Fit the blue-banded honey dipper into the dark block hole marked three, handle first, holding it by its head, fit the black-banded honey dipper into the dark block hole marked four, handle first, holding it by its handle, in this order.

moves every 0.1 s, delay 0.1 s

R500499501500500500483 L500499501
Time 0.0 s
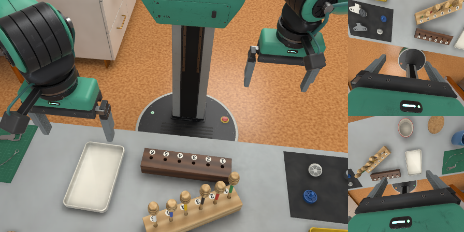C553 R454615327500600500401500513110e399571400 L554620361500600501401500512110e641577391

R502501501499499500500
R507505502497498499469
R515513502494495499500
R524520502491493498483
R531525501488491497500
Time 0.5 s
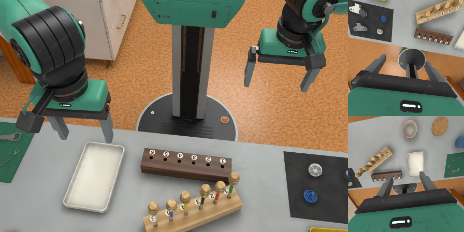C553 R459619327501600494400501508065e398573400 L554620361500600501401500512110e641577391

R534528501486489497483
R535529501486489497500
R536529502486489497483
R536529502486489497500
R537529502486489497500e505515493
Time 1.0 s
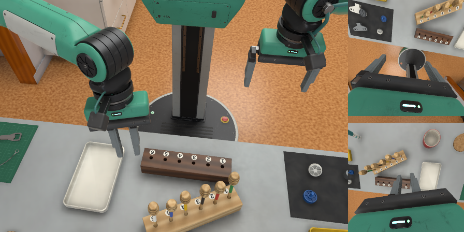C553 R477634327509595471401505488024e398580398 L554620361500600501401500512110e641577391

R536528501486489497500e507515492
R536529501486489497500e508518491
R535529501486489496500
R535530501486489496500
R533530500485489497500
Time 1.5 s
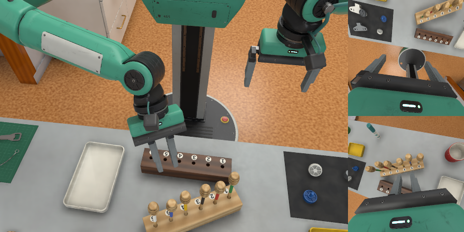C553 R497650327522584451406505467024e402589394 L554620361500600501401500512110e641577391

R531531498486489497500
R525528497488490497500
R516522496491493498500
R508514498494496499500
R502505499 L499499502
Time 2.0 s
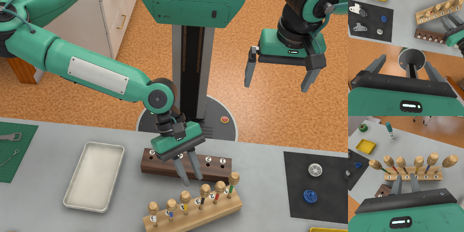C553 R511665325535571439413500450024e407603390 L554620361500600501401500512110e641577391

R499501500
R499499500499500500500
R499499501
hold
hold
hold
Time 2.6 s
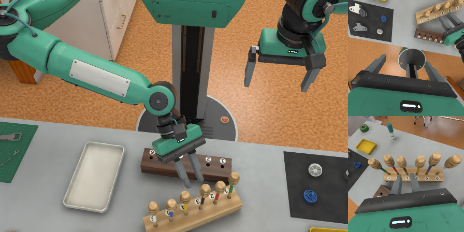C553 R511665324535571438413499450024e407604390 L554620361500600501401500512110e641577391

hold
R498498502
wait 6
R501501498
R504505494
R508512488
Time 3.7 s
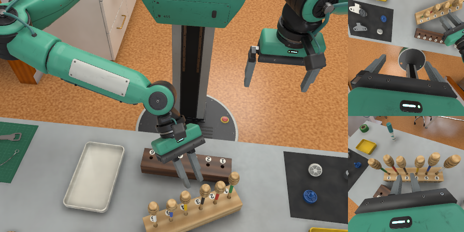C553 R510665324535571438413499450024e407604390 L554620361500600501401500512110e641577391

R510516483500499500500
R510517484
R508514487
R505510491500500499500
R503507495
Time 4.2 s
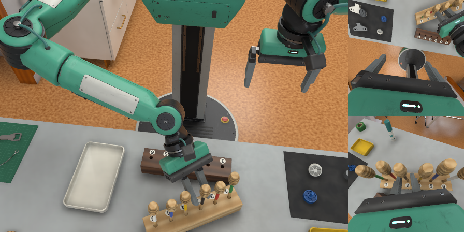C553 R515673316535571439414499449024e414609387 L554620361500600501401500512110e641577391

R501503498
hold
hold
R499499501500500500476
hold
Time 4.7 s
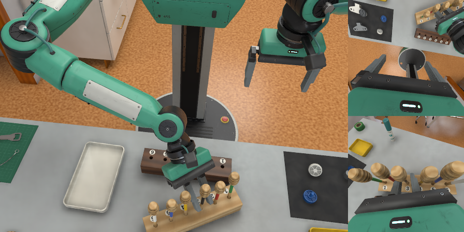C553 R516675315536571439414500449024e416611386 L554620361500600501401500512110e641577391

hold
hold
hold
hold
R499494501
R499488501
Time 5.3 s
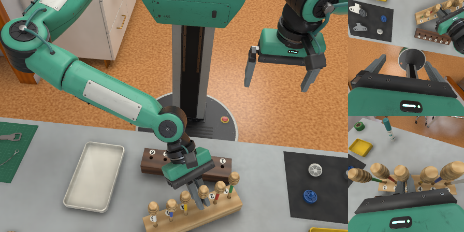C553 R516675314536571439414500449007e416610386 L554620361500600501401500512110e641577391

R499480501
R500475502 L498499501500500500486
R500472502 L495501498500502500500
R499472502 L490504493500505500478
R497476506 L481509486500509500500
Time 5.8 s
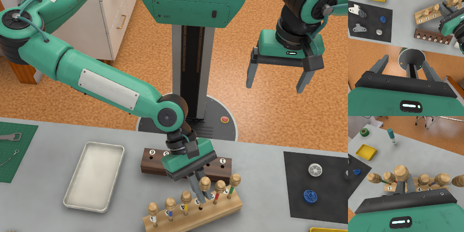C553 R516664315536571439414500449007e415604386 L553620360500600501401499514085e640577391

R494481512500501500500 L473513479500513500486
R488488521500503500500 L467517473500516500500
R481495528500505500500 L464518470499517500486
R472498532500507500500 L463519470499518500500
R464499533500509500500 L463519471499518501486e461508478
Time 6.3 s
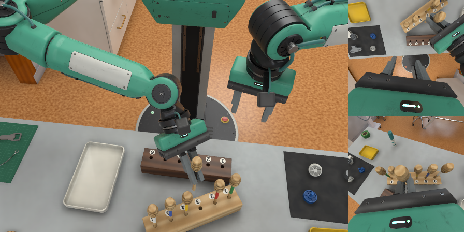C553 R510657324533571437411500454007e409599389 L538629346500600501408499540054e626580380

R459499533500510501500 L463519470499518501500
R458499532500510501500e470498520 L463518469499519501500
R458499531500510500500e470499522 L463518469500519500500
R457500530501510500500e470501524 L463519469500518500500
R458499529501510501500e471499524 L464518470499518501500
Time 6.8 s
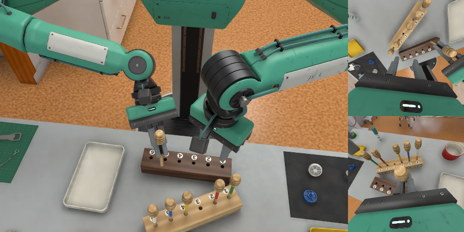C553 R489657340521570432404500470007e392599400 L519639330500600503427498568040e605586369

R462499527500508501500 L465519470499518501500
R472499522500505500500 L466518470499518501500
R481500515 L468517472499516501500
R490500508 L475513478499513501500
L483509485499509500500
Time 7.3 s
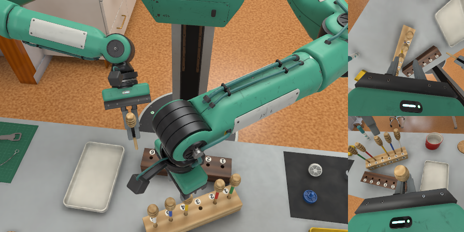C553 R473656351514571431402500480007e378600412 L501649314499600503451497587040e581592364

R501499502 L492503492498505500500
hold
L502499500
hold
hold
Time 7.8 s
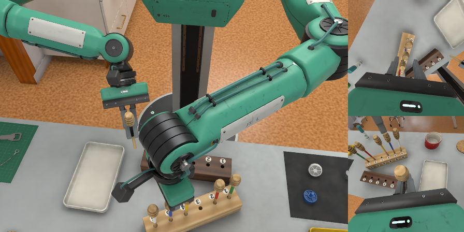C553 R473656352514571431402500480007e377600413 L497651310499600502457498590040e574594364

hold
L501499502
L501499502
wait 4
R503499501 L502498502
hold
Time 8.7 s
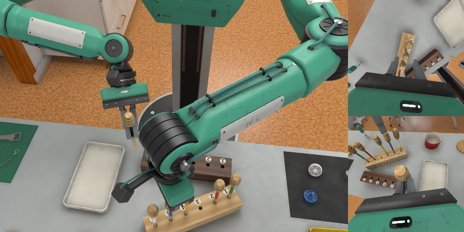C553 R473657351514571431402500480007e378600413 L497651311499600502457498590040e574594364

hold
hold
L501503501
L501509502
L502517502
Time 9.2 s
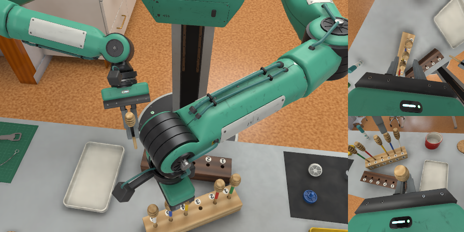C553 R473657351514571431402500480007e378600412 L498651311499600502457498590040e574594364

L502523501500501499500
L501522500
L500519501500500500500e494508500
L501513501
L501509501
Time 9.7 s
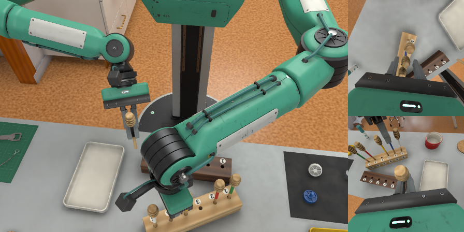C553 R473657351514571431402500480007e378600412 L498662311500600502457498590040e573599364

hold
hold
L501499501
L501499501500500500460
hold
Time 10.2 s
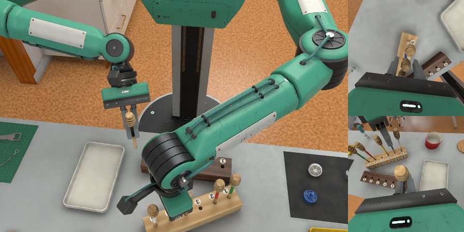C553 R473657351514571431402500480007e378600412 L498665311500600502457498590036e573601364

hold
hold
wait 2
L501494501
L501488501
L502481502
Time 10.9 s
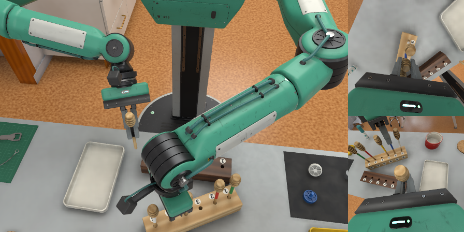C553 R473657351514571431402500480007e378600412 L498663311500600502457498590023e573600364

L502476502
L501472501
L501472502
L503477508
L507484516
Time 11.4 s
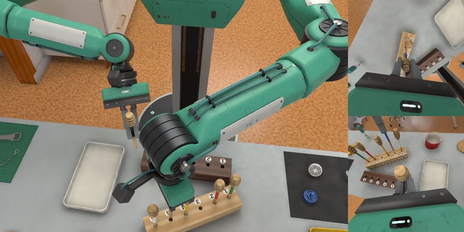C553 R473657351514571431402500480007e378600412 L498651311500600502457498590023e574595364

L512490527e523492501
L517495538e532493502
L520499545501499500500e535497503
L520502547501499500500e534501504
L520504547e532501505
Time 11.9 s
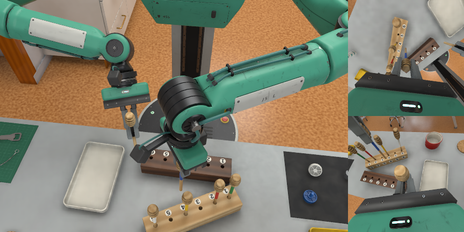C553 R473657352514571431402500480007e378600413 L506648331500600501456499590023e592591365

L519506545e527501505
L516509539501499500500
L513511531
L509513521
L505512512
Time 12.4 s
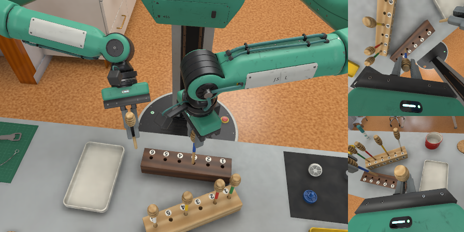C553 R473656352514571431402500480007e378600412 L513653349500600502455498590023e604592368

L502508505
hold
L500500501
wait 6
L501500502
L500501502
